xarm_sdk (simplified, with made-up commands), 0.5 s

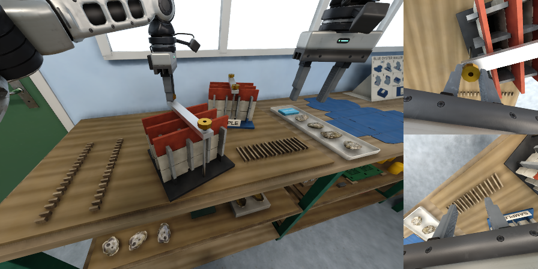R 476 -182 1104, 0 0 -100, -1 100 0, 50. L 531 184 1065, 0 -1 -100, -98 -20 0, 30. Base. Head 10 36. Camera 127 15 1214, 80 14 -58, 17 -99 0
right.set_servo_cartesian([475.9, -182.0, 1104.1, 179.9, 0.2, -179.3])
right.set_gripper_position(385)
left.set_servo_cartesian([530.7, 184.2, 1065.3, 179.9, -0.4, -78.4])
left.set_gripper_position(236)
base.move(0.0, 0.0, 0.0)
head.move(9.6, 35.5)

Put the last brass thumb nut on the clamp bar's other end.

left.set_servo_cartesian([530.7, 184.2, 1064.3, 180.0, -0.4, -78.4])
left.set_gripper_position(438)
head.move(9.5, 35.5)
